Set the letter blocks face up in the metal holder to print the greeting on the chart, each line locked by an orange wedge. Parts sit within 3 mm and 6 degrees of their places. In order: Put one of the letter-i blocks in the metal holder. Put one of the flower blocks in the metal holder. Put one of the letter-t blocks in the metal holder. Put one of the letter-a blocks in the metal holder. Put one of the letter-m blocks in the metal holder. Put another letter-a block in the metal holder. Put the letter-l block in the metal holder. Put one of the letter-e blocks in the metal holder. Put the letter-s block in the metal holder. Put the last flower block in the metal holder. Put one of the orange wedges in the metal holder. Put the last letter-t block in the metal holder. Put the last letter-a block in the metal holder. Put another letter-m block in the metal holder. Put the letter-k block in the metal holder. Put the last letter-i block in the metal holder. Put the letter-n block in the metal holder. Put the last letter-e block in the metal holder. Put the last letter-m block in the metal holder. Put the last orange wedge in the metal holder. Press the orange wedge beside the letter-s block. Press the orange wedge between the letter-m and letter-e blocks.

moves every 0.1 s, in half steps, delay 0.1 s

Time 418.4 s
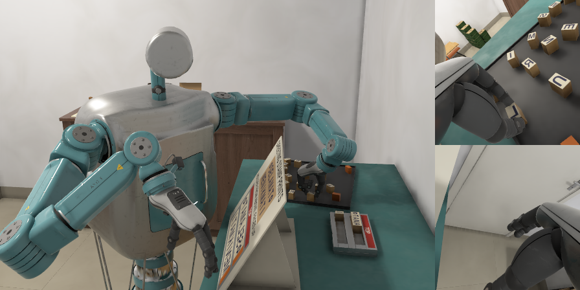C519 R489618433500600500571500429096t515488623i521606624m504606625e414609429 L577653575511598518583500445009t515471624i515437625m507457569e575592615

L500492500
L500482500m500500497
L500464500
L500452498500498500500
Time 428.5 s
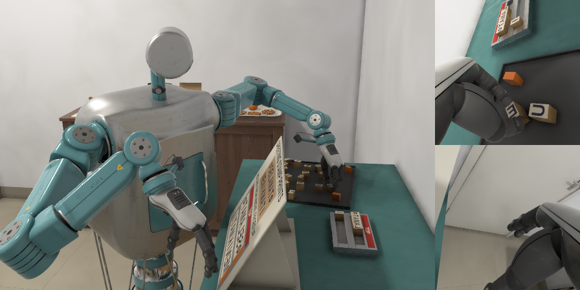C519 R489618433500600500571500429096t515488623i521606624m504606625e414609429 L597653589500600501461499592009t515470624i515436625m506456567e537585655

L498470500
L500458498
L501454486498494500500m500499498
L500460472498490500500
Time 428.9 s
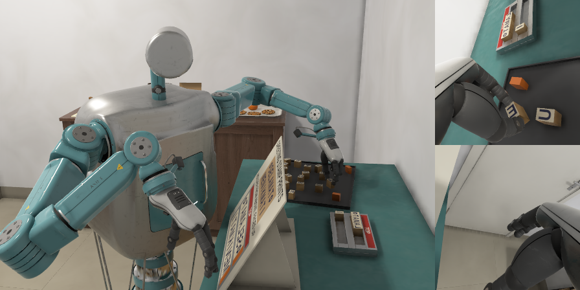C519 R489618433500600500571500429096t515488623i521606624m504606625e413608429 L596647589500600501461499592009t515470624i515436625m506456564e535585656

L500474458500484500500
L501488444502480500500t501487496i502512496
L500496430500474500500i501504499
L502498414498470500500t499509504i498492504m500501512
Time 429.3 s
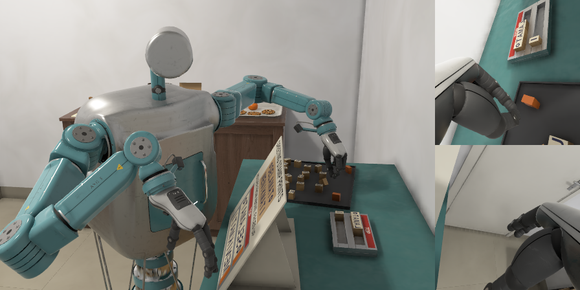C519 R489618433500600500571500429096t515488623i521606624m504606625e413608429 L597641581500600501451499587000t516459621i517447622m506455563e538583654

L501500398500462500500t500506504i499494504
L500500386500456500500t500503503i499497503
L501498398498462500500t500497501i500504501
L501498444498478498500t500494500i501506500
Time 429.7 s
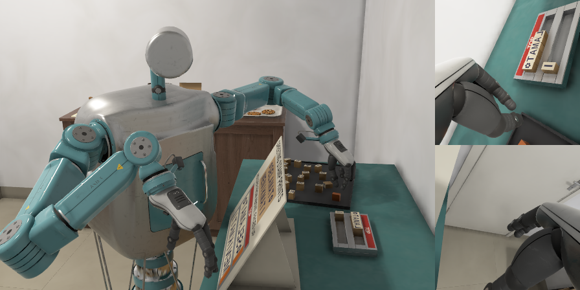C519 R489618433500600500571500429096t515488623i521606624m504606625e414608429 L597641560499600501430499572001t515464624i516441626m507457574e554584644

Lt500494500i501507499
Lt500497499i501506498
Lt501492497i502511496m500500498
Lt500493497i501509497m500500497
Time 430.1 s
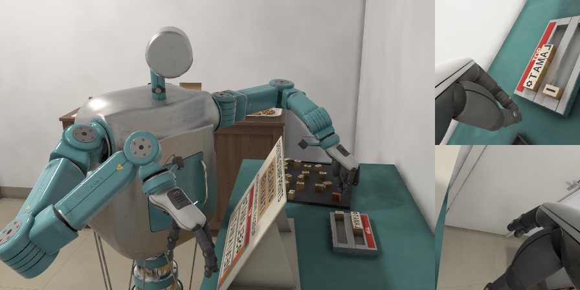C519 R489618433500600500571500429096t515488623i521606624m504606625e414608429 L597641553500600501424500565000t515459625i517447626m506456575e560585639

L502500504t500496499i500504499
L503500516500504498500t500502500i500498500
L507500535502508496500t500512501i499488501m500500501
L513502561504516496500t500517500i499482500m500500502
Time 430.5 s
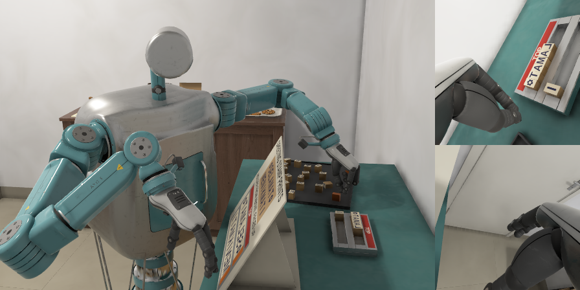C519 R489618433500600500571500429096t515488623i521606624m504606625e413608429 L597641554501600501424500565000t515460624i517448626m506456572e559585640

L519502584505520494500t500514500
L523502600505524490500
L525502609507526489500e428486546
L524504613507528491500e432490538
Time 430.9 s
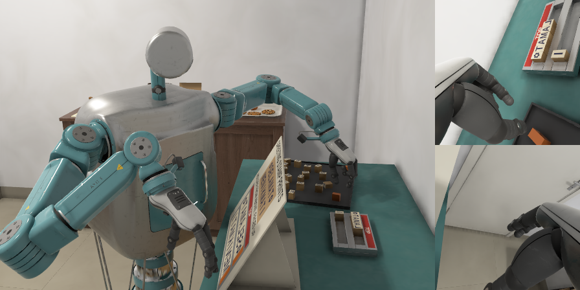C519 R489618433500600500571500429096t515488623i521606624m504606625e413608429 L600641568505600503432501574015t515474625i516432626m507456574e547582649

L524504611505528490500e441496529
L523504604505526488500e454502520
L520502590505522490500e465512515
L514502567503516494500
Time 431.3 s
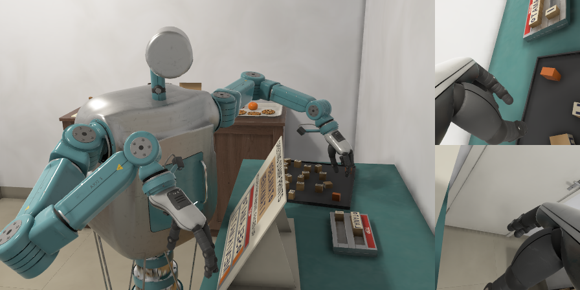C519 R489618433500600500571500429096t515488623i521606624m504606625e413608429 L606642594515599505450503587018t515476624i516430626m507456574e534581656

L508502543502512496500
L504500520
hold
hold
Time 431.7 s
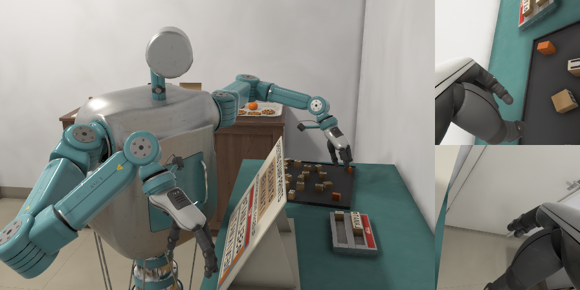C519 R489618433500600500571500429096t515488623i521606624m504606625e413608429 L609642604518598505458503591018t515476624i516430626m507456574e530583658

hold
L488500497503506492500t500501500i500499500
L472502496507512485500
L450502496512518475500
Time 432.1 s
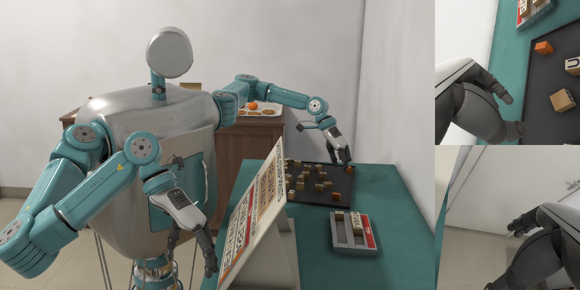C519 R490618433500600500571500429096t515488623i521606624m504606625e413608429 L607642604522597506461503592018t515476624i516430626m507456574e529583658

L436504494515522467500t500501500
L438504495513522467500
L450508496510520475500
L464516497508514483500
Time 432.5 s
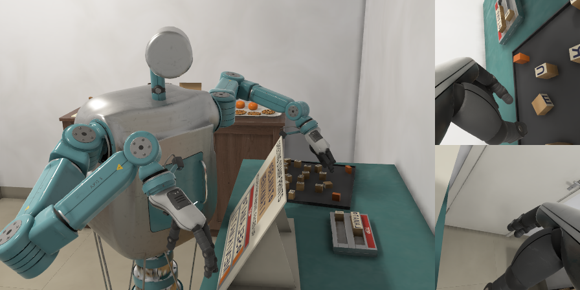C519 R489618433500600500571500429096t515488623i521606624m504606625e414608429 L596643603544589510476501597019t515477624i516429626m507456574e516581661

L476522498503510488500
L488516497501506494500
hold
hold
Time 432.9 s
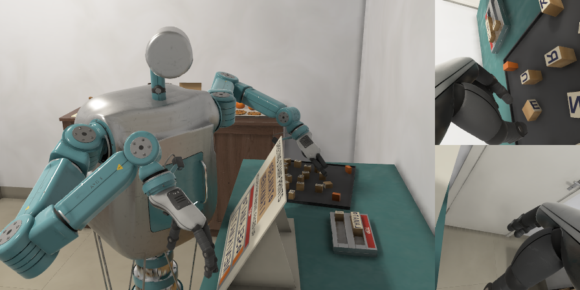C519 R489618433500600500571500429096t515488623i521606624m504606625e414608429 L592646603552585510482500598019t515477624i516429626m507456574e510581661

hold
L508510497500502500500
L515520491e524514498
L519526488500504502500e532518497
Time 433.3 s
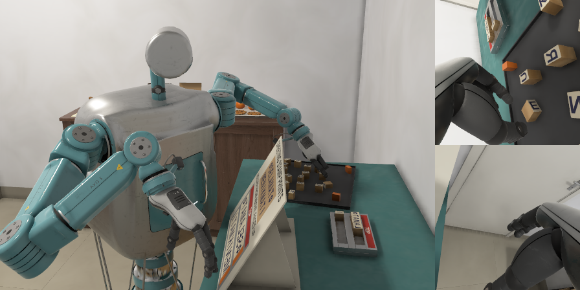C519 R489618433500600500571500429096t515488623i521606624m504606625e413608429 L593648602552585509483500599019t515477624i516429626m507456574e511582661

L515526489500504502500
L509524493
L502524498
L500522500
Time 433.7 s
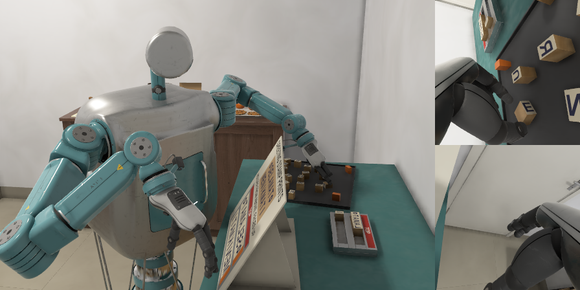C519 R489618433500600500571500429096t515488623i521606624m504606625e413608429 L596653600551586508485500599019t515477624i516429626m507456574e517584661

L500520500
L500512500
Lt500497500i499503500
Lt500495500i499505500
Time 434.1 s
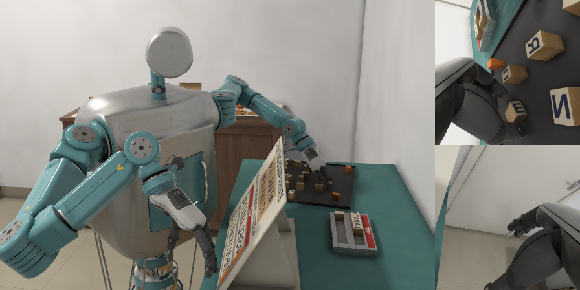C519 R489618433500600500571500429096t515488623i521606624m504606625e413608429 L596656600551586508485500599019t515477624i516429626m507456574e518585661

Lt500495500i500506500
Lt500495500i500506500
Lt500496500i501506500
Lt500499500i500502500
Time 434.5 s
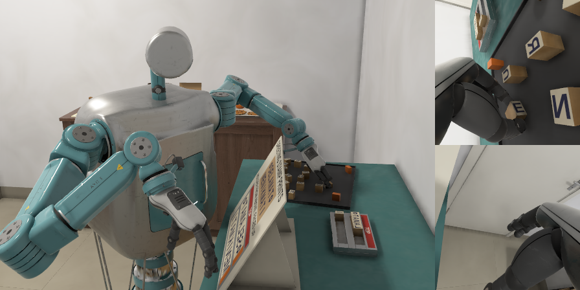C519 R489618433500600500571500429096t515488623i521606624m504606625e413608429 L596656600551586508485500599011t515472624i515435626m507456574e518585661

Lt500495499i501507498
Lt501489497i502512496m500500497
Lt501484495i502516494
Lm500500497
Lt501483495i502515495m500500497
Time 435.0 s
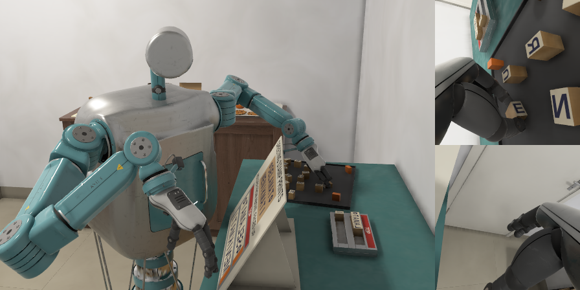C519 R489618433500600500571500429096t515488623i521606624m504606625e413608429 L596656600551586508485500599009t515471624i516437625m507456572e518585661

Lm500500497
Lm500500497
L500498500
L500492500t502484495m500500497
L500482500
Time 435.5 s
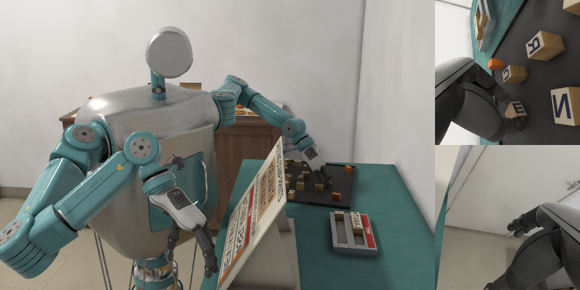C519 R489618433500600500571500429096t515488623i521606624m504606625e413608429 L596656600551586508485500599009t515471624i515437625m507456568e518585661

L500466500
L500452500m500500497e484492503
L500440498500498504500e488490501
L502438496499494508500e496488500
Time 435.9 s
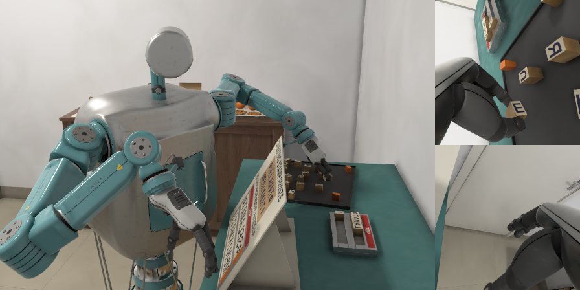C519 R489618433500600500571500429096t515488623i521606624m504606625e413608429 L596648600551586508485500599009t515471624i515437625m507456564e516583661

L505456494497488516500
L509476493494484524500
L511490493493478530500
L511496491491474535500
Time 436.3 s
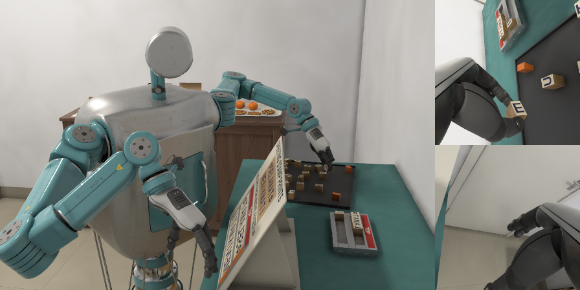C519 R489618433500600500571500429096t515488623i521606624m504606625e413608429 L596640599538592510475500597009t515471624i515437625m507456563e518581661

L511500489484468543500
L515500489478464546500
L515500489474462548500
L515500489472460548500
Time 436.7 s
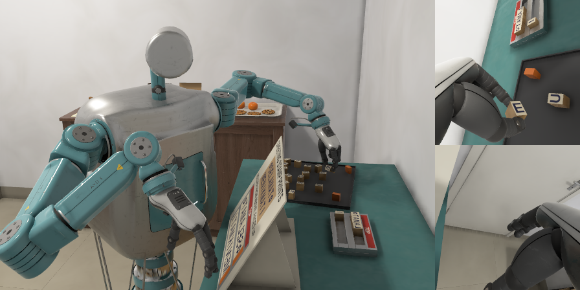C519 R489618433500600500571500429096t515488623i521606624m504606625e413608429 L598640597505600502452500588009t515470624i515437625m507456563e527579658

L513500491468460547500
L513502493464460545500
L510504495460460541500
L508504495457460536500e498530502
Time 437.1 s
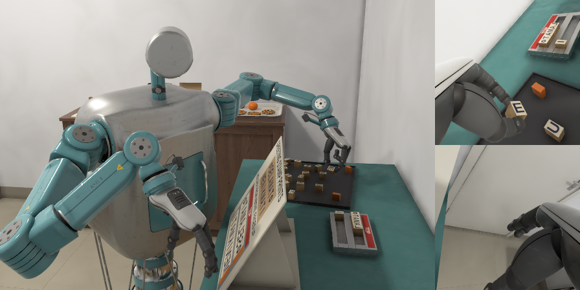C519 R489618433500600500571500429096t515488623i521606624m504606625e413608429 L599640594474593474429499570009t515470624i515437625m507456563e533581656

L508506495455460532500
L508506495455462528500
L505506494458466522500
L502506496464470517500e473550506
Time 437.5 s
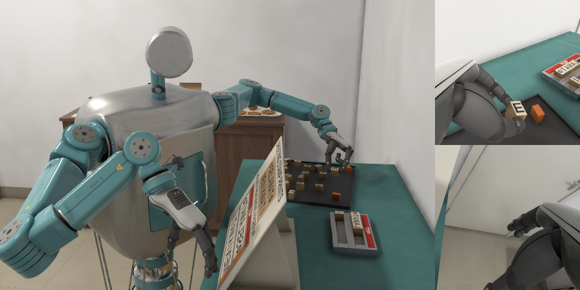C519 R489618433500600500571500429096t515488623i521606624m504606625e413608429 L601640591467571438412500547009t515470624i515437625m507456563e532588657

L502514496471476513500e474560504
L500522496475482510500e478562496
L500530498486490505500e482554494
L500534500e493546491
